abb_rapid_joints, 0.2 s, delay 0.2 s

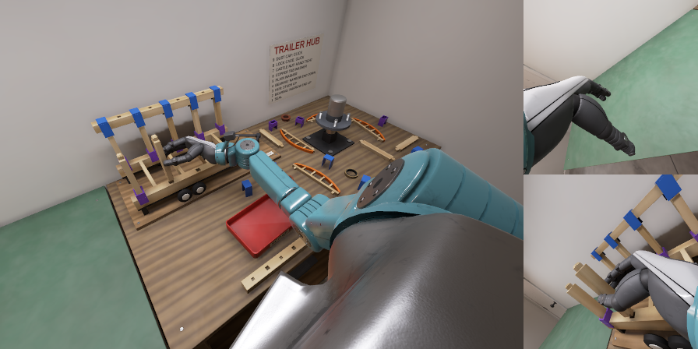R joints 25 24 12 70 104 -55 5, 587 -309 167, 29 96 -1, 96 -29 2, 19, tips 15 27 124, 21 61 125, 4 61 125. L joints 51 75 -32 117 65 -78 35, 471 378 242, 0 0 -100, -100 0 0, 96, tips 15 12 123, 21 -106 124, 4 -106 125. Torso joints 363. Base. Head -54 44. Camera 98 -67 563, 42 -59 -69, -81 -58 0
T_ROB_R: MoveAbsJ [24.6,23.6,12.4,70.2,103.9,-55.3,5.2], vmax, fine, tool0;
T_ROB_R: g_MoveTo 19.4;
T_ROB_R: Set_thumb [15.2,26.7,124.1];
T_ROB_R: Set_index [20.7,61.1,125.5];
T_ROB_R: Set_middle [4.5,61.0,125.3];
T_ROB_L: MoveAbsJ [50.9,74.6,-32.4,117.0,65.3,-77.5,35.4], vmax, fine, tool0;
T_ROB_L: g_MoveTo 96.0;
T_ROB_L: Set_thumb [15.2,12.0,123.1];
T_ROB_L: Set_index [21.2,-105.7,124.2];
T_ROB_L: Set_middle [4.1,-106.2,125.3];
Set_torso [362.6];
Set_base [0.0,0.0,0.0];
Set_head [-54.4,43.5];

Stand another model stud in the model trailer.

T_ROB_R: MoveAbsJ [24.6,23.1,12.7,68.7,104.2,-55.8,3.0], vmax, fine, tool0;
T_ROB_R: g_MoveTo 4.4;
T_ROB_R: Set_thumb [17.1,47.6,117.3];
T_ROB_R: Set_index [20.2,47.2,120.2];
T_ROB_R: Set_middle [4.4,53.6,122.2];
Set_base [0.2,0.0,0.0];
